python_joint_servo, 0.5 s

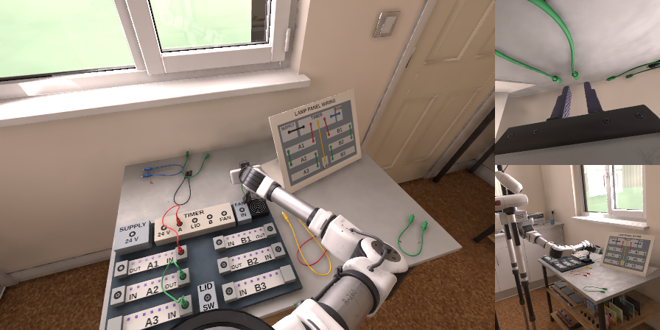R joints 77 69 -101 102 -150 39 47, 862 -171 41, 82 2 -57, -2 100 0, 26. Torso joints 602. Base. Camera 249 -23 668, 70 -20 -69, -28 -96 0
arm.servo_j([1.340, 1.204, -1.762, 1.783, -2.623, 0.675, 0.826])
arm.gripper.move(0.026)
torso.move(0.602)
base.move(0.000, 0.000, 0.000)

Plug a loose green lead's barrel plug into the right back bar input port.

arm.servo_j([1.317, 1.188, -1.761, 1.744, -2.632, 0.659, 0.820])
